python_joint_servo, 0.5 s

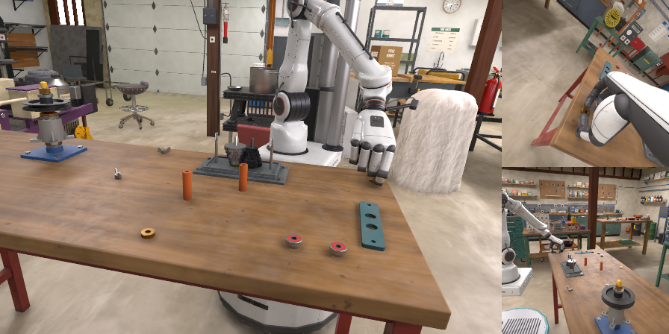R joints -59 -3 132 -60 38 73, 373 370 -2, 1 0 -100, 96 26 1, 7, tips 25 45 155, 26 85 157, 9 61 95, -14 58 85, -30 58 76. Torso joints 357. Base. Camera 1264 430 334, -84 -41 -35, -46 89 5
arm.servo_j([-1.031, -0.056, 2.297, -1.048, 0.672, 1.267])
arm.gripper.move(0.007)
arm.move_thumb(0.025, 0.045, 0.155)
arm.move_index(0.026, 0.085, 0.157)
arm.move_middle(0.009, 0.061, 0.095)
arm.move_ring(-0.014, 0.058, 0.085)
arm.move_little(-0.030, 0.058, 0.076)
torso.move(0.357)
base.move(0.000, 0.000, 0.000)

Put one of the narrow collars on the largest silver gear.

arm.servo_j([-0.922, -0.147, 2.280, -0.854, 0.634, 0.928])
arm.gripper.move(0.000)
arm.move_thumb(0.025, 0.048, 0.154)
arm.move_index(0.026, 0.082, 0.156)
arm.move_middle(0.009, 0.063, 0.091)
arm.move_ring(-0.015, 0.060, 0.081)
arm.move_little(-0.030, 0.059, 0.073)
